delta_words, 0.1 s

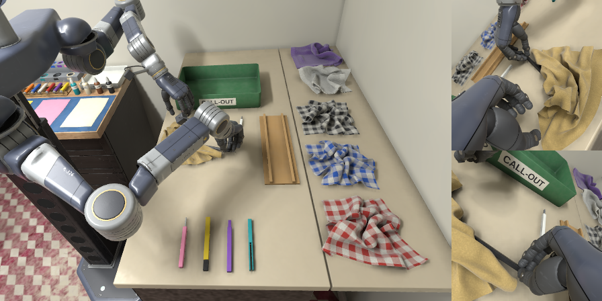R -44 623 656, 0 100 0, 30 0 96, 0, tips 15 42 123, 20 55 125, 4 56 125, -13 51 122, -28 53 109. L -206 573 787, -2 100 -3, -87 0 50, 33, tips 15 -23 124, 21 -71 125, 4 -71 125, -12 -70 122, -28 -73 109. Base. Camera 641, -5 70 72, 100 7 0

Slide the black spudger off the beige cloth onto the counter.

R down 5 near 1 tipaway 0t500502500i501499499m500498499r500500500l500500500 L left 8 up 2 away 12 tipaway 1 ccw 1 close 1t500499500i501500500m500500500r500500500l500500500
